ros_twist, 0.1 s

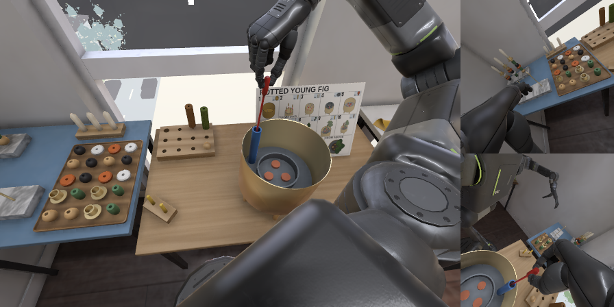R 309 -319 450, -4 6 -100, 12 99 5, 2, tips 17 35 125, 16 58 126, 7 45 63, -10 43 56, -22 42 51. L 371 402 339, 0 0 -100, -97 26 0, 96, tips 14 31 112, 21 -124 112, 4 -125 113, -13 -125 110, -29 -121 89. Base. Head -36 52. Camera 63 -44 676, 48 -36 -80, -59 -81 2

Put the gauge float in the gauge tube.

right_twist: {linear: {x: -0.002, y: 0.001, z: -0.166}, angular: {x: 0.00, y: 0.00, z: 0.00}}
right_gripper: {position: 0.000}
right_thumb: {thumb_x: -0.012, thumb_y: -0.001, thumb_z: -0.005}
right_index: {index_x: 0.000, index_y: 0.000, index_z: 0.000}
right_middle: {middle_x: 0.000, middle_y: 0.000, middle_z: 0.000}
right_ring: {ring_x: 0.000, ring_y: 0.000, ring_z: 0.000}
right_little: {little_x: 0.000, little_y: 0.000, little_z: 0.000}
left_twist: {linear: {x: 0.000, y: 0.000, z: 0.000}, angular: {x: 0.00, y: 0.00, z: 0.00}}
left_gripper: {position: 0.096}
left_thumb: {thumb_x: 0.000, thumb_y: 0.000, thumb_z: 0.000}
left_index: {index_x: 0.000, index_y: 0.000, index_z: 0.000}
left_middle: {middle_x: 0.000, middle_y: 0.000, middle_z: 0.000}
left_ring: {ring_x: 0.000, ring_y: 0.000, ring_z: 0.000}
left_little: {little_x: 0.000, little_y: 0.000, little_z: 0.000}
cmd_vel: {linear: {x: 0.000, y: 0.000}, angular: {z: 0.00}}
head: {pan: 0.00, tilt: 0.00}
